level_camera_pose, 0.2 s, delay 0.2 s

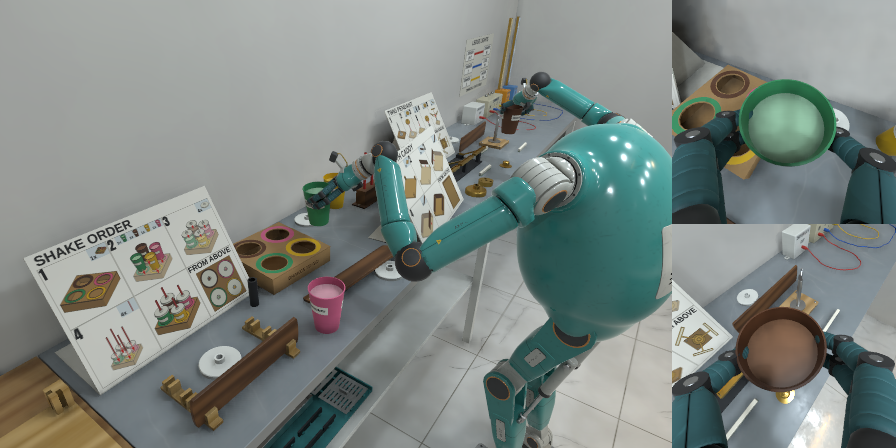R 750 489 1902, -4 66 75, 100 -1 7, 71, tips 0 -47 146, 12 42 147, -12 41 147. L -49 547 1177, -74 62 25, 28 -4 96, 70, tips 0 47 145, 12 -41 146, -12 -39 146. Base. Camera 722, 0 48 88, 100 0 0
R687622726496566575600499507071t500500500i500500500m500500500 L488637544426562525528496596070t500500500i500500500m500500500 B500500500

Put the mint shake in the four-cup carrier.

R687622725496566575600499507057t500521498i500482498m500483498 L476637528422562508508497600055t500474496i500521497m500519497
